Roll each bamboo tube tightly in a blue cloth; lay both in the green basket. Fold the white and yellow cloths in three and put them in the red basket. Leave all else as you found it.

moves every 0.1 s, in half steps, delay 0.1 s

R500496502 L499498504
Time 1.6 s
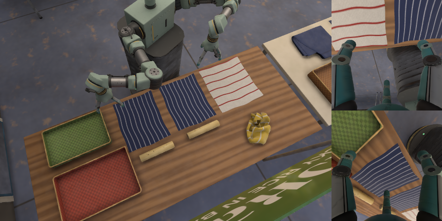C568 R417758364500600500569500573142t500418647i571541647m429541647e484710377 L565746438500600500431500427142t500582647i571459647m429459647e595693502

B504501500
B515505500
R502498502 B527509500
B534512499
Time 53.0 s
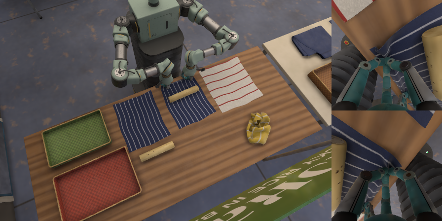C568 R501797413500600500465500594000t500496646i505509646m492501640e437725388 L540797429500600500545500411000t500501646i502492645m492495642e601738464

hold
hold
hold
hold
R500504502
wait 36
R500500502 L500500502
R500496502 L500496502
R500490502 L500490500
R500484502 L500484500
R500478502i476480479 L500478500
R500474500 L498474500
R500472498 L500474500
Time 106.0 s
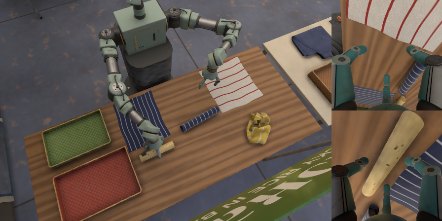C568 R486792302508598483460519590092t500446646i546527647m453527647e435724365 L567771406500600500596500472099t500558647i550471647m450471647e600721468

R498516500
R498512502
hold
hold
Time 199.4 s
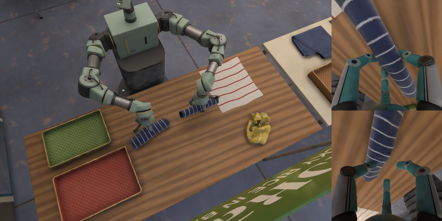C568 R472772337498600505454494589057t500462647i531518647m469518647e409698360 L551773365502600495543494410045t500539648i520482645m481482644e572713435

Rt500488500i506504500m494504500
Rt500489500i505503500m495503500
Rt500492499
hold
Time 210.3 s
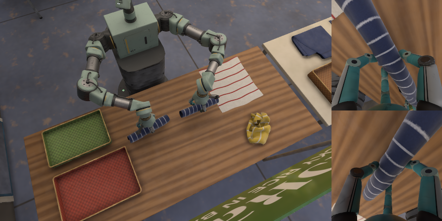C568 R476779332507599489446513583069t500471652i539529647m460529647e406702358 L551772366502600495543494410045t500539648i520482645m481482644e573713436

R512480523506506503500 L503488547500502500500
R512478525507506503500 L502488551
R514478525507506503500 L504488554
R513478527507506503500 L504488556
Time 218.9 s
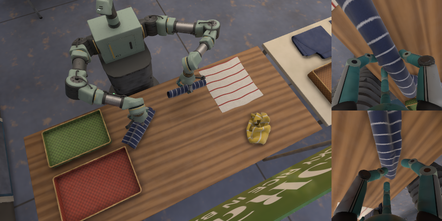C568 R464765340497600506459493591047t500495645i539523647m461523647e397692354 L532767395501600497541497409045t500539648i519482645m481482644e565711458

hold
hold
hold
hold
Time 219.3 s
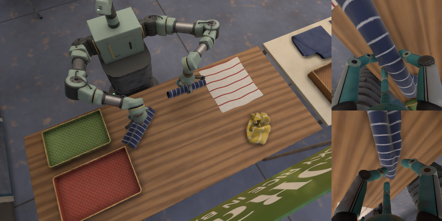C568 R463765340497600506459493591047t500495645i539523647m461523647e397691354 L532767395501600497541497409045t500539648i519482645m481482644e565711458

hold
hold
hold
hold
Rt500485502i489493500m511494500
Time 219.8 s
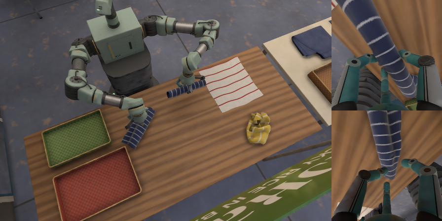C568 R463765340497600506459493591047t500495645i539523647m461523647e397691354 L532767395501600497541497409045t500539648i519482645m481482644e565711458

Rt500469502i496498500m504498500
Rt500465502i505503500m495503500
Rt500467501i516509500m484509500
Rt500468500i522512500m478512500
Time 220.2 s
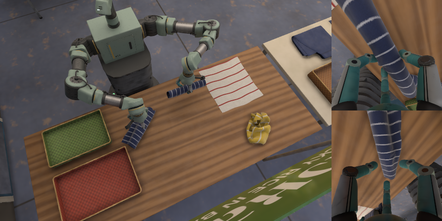C568 R463765340497600506459493591067t500463647i538522647m462522647e397691354 L532767395501600497541497409045t500539648i519482645m481482644e565711458

Rt500468499i521512499m476513499
Rt500469499i523514499m480512500
Rt500482499
Rt500492499m492505499
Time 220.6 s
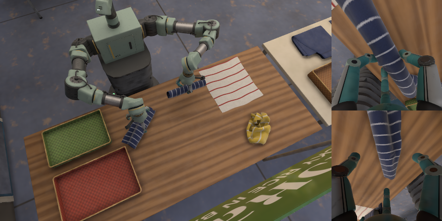C568 R463765340497600506459493591137t500422647i566538647m435537647e397691354 L532767395501600497541497409045t500539648i519482645m481482644e565711458

Ri503501500
Rt500504500i496497500m503498499
R496498501500496500500t500516500i489493500m510494500
R492498500498490498500t500513500m510494500
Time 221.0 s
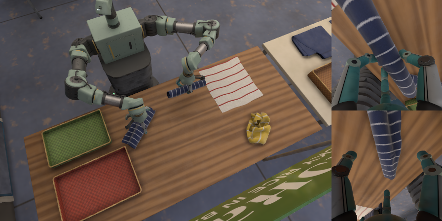C568 R463765340497600506459493591142t500420647i570540647m431540647e397691354 L532767395501600497541497409045t500539648i519482645m481482644e565711458

R490500498498484498500t500509500i490495500m510494500
R488502498496478497500t500504500i490494500m510495500
R488504498496474497500t500504500i496498500m504498500
R486508497496472497500t500505500i496498500m504498500
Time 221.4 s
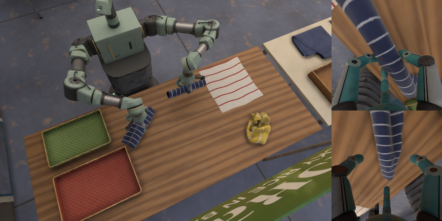C568 R462766339498600505452495587110t500435647i554531647m446531647e396692353 L532767395501600497541497409045t500539648i519482645m481482644e565711458

R488512498497472495500t500501500i499499500m501499500
R488514498497470495500i492495500m507495500
R489516496495470495500t500500499i498499500m501499500
R490518498494470497500t500502500i498499500m502499500
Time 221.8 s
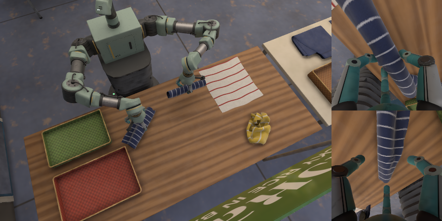C568 R461768339499600503438497579102t500437647i550529647m450528647e393695352 L532767395501600497541497409045t500539648i519482645m481482644e565711458

R490522498494470497500t500509500i492495500m508496500
R492524499496470497500t500503500i501501500m499501500
R492528499497470495500
R494530499497470495500e492530490
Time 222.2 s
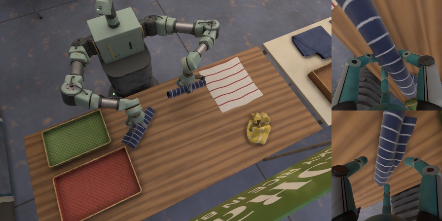C568 R460772338501600500426500568095t500443647i547527647m453527647e391699350 L532767395501600497541497409045t500539648i519482645m481482644e565711458

R494532499497470495500
R494534499497470495500
R494534499497470495500
R496538499495472495500
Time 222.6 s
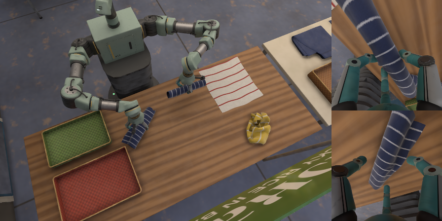C568 R459777337503600499416503554101t500441647i550529647m450529647e389703348 L532767395501600497541497409045t500539648i519482645m481482644e565711458

R498546500496478497500
R498554500
R500562500
R500564500
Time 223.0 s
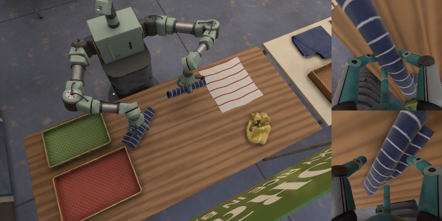C568 R459785337505600498411505545101t500441647i550529647m450529647e388709347 L532767395501600497541497409045t500539648i519482645m481482644e565711458

R500560500
R500548500
R500530502
hold
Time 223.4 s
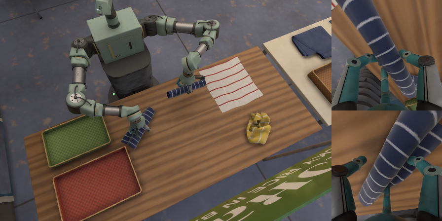C568 R460794337505600498411505544101t500441647i550529647m449530647e389716346 L532767395501600497541497409045t500539648i519482645m481482644e565711458

Rm499499500
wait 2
Rt500508500i493496500m507496500
Rt500512500i490494500m510494500
Ri490494500m510494500
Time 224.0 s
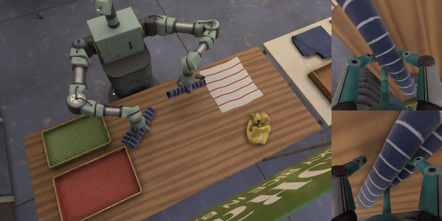C568 R460795337505600498411505544099t500443647i549529647m450529647e389718346 L532767395501600497541497409045t500539648i519482645m481482644e565711458

Rt500506500i490494500m510494500
Rt500505500i490494500m510494500
Rt500511500i490494500m510494500
Rt500512500i489494500m510494500
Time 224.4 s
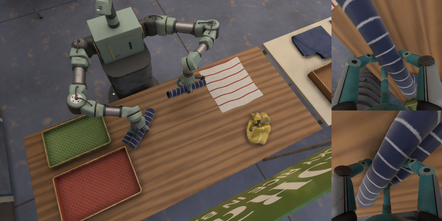C568 R460795337505600498411505544073t500454647i537522647m462523647e389718346 L532767395501600497541497409045t500539648i519482645m481482644e565711458

Rt500512500i489493500m511493500
Rt500504499i495496499m510493499
Rt500501499i494495499m505495499
Rt500504499i498496499m502496499
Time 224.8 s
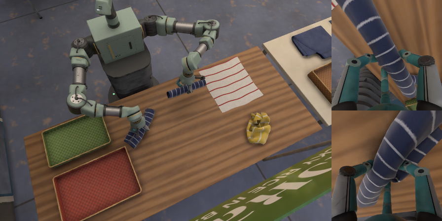C568 R460795337505600498411505544056t500460648i528519648m471519648e389718346 L532767395501600497541497409045t500539648i519482645m481482644e565711458

Rt500511497i490492496m509493496
Rt500518496i483488493m517489493
Rt500523494i479485490m521486490
Ri483486491
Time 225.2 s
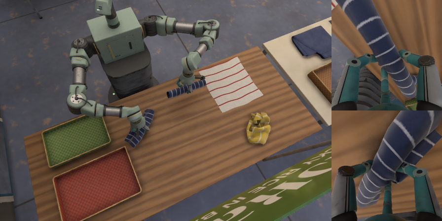C568 R460795337505600498411505544046t500460647i520517645m480517645e389718346 L532767395501600497541497409045t500539648i519482645m481482644e565711458

Rm512487493
Rt500523493
Ri492487495m508488495
hold
hold
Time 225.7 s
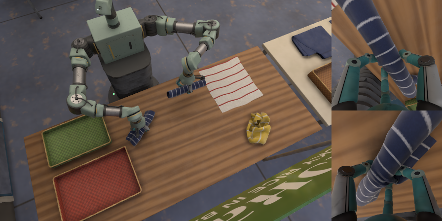C568 R460795337505600498411505544038t500460647i513516643m486515643e389718346 L532767395501600497541497409045t500539648i519482645m481482644e565711458

hold
hold
R498494500
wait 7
R498488502
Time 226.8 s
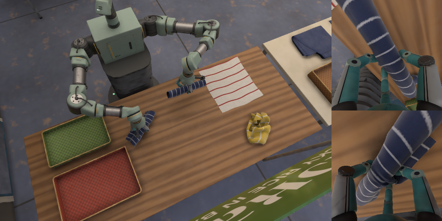C568 R460795337505600498411505544038t500460647i512516643m486515643e389718346 L532767395501600497541497409045t500539648i519482645m481482644e565711458

R498480502
R498470502
R498464502
R498460502500502498500
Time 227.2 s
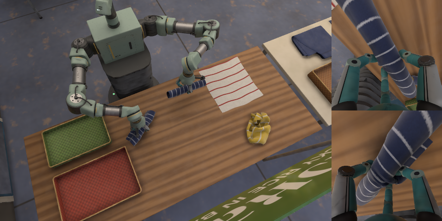C568 R460793337505600498411505544038t500460647i512516643m486515643e389717346 L532767395501600497541497409045t500539648i519482645m481482644e565711458

R498460502498506498500m508488495
R502460498498512498500e503472505
R507462495498516498500e509472506
R514464490498520498500
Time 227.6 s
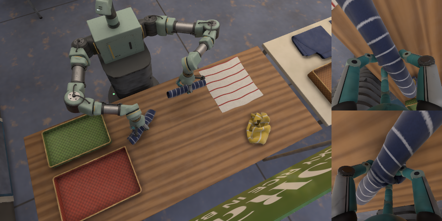C568 R460787337505600497412506548038t500460647i512516643m487515643e389713346 L532767395501600497541497409045t500539648i519482645m481482644e565711458

R519466485498520498500
R522468482498520498500
R525468478498520498500
R529470475498520498500
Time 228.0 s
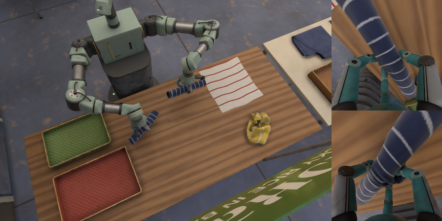C568 R464783334506600496418507557038t500460647i512516643m487515643e391709347 L532767395501600497541497409045t500539648i519482645m481482644e565711458

R531472475497520495500
R534474472497520495500
R533474474497520495500
R532478471496522497500
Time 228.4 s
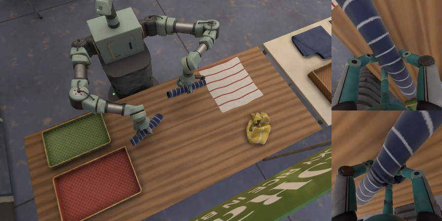C568 R469779330507600494425509565038t500460647i512516643m487515643e396707349 L532767395501600497541497409045t500539648i519482645m481482644e565711458

R530480473496522497500
R528484473496522497500
R527488475497520495500
R525490474495520495500
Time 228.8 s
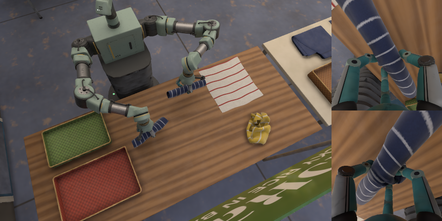C568 R474777326507599492432511572038t500460647i512516643m487515643e402707350 L532767395501600497541497409045t500539648i519482645m481482644e565711458

R525490474495518495500
R523490474493520495500
R526490472495520495500
R526492472493520495500e544508513
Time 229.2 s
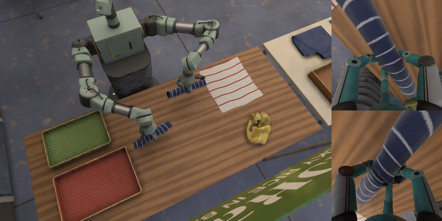C568 R479776321508599489441514580038t500460647i512516643m487515643e407708351 L532767395501600497541497409045t500539648i519482645m481482644e565711458

R526492470495520495500e548510515
R526492472493518497500e548510517
R524492470493518497500e550514518
R521494474493518497500
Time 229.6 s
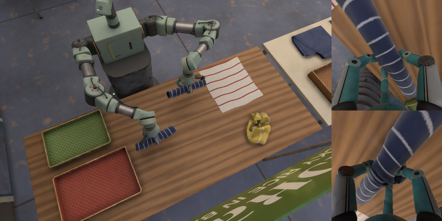C568 R483775315509598485450518585038t500460647i512516643m487515643e413708354 L532767395501600497541497409045t500539648i519482645m481482644e565711458

R519494475495516495500i493486495
R516494481497514495500
R511494484496510497500
R506494491
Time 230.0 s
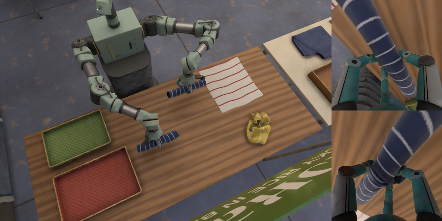C568 R487775311509598482458520588037t500460647i512516643m487515643e419710356 L532767395501600497541497409045t500539648i519482645m481482644e565711458

hold
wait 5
R495496503
hold
hold
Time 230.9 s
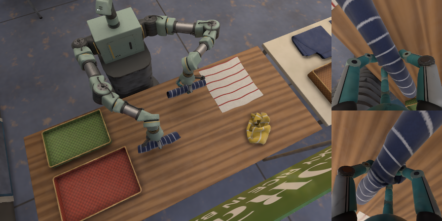C568 R488775310509598481460521589037t500460647i512516643m487515643e421711357 L532767395501600497541497409045t500539648i519482645m481482644e565711458

hold
hold
hold
hold
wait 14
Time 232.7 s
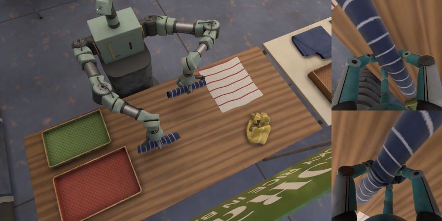C568 R488775310509598481460521589037t500460647i512516643m487515643e421711357 L532767395501600497541497409045t500539648i519482645m481482644e565711458

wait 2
R495496503
R495502503
R496508501
R496518499
R496524499500502498500
R498528500
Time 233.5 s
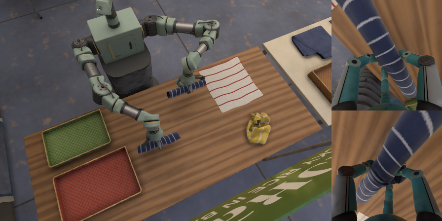C568 R488776310509598481460521589037t500460647i512516643m487515643e421712357 L532767395501600497541497409045t500539648i519482645m481482644e565711458

R498530502
R498532502
R495532503500500500500
R495532507
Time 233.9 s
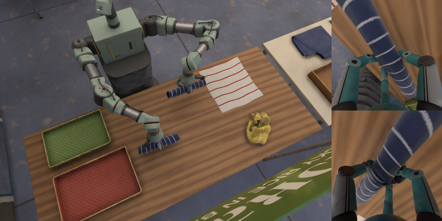C568 R488782310509598481461521589037t500460647i512516643m487515643e421715356 L532767395501600497541497409045t500539648i519482645m481482644e565711458

R491532513
R490532519
R488530520e495508495
R487528524
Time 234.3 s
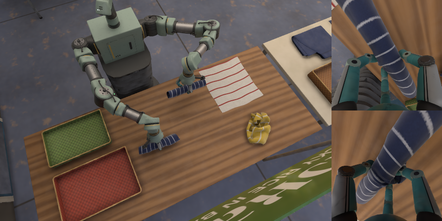C568 R487788311509598481460521589037t500460647i512516643m487515643e420718355 L532767395501600497541497409045t500539648i519482645m481482644e565711458

R487524524
R485518526
R485514526
R485510524
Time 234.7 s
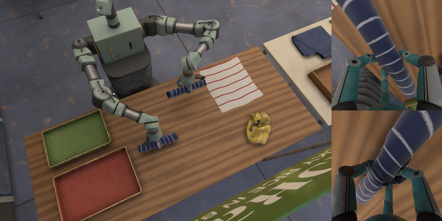C568 R486793314509598481460521589037t500460647i512516643m487515643e418718354 L532767395501600497541497409045t500539648i519482645m481482644e565711458

R490506520
hold
hold
hold
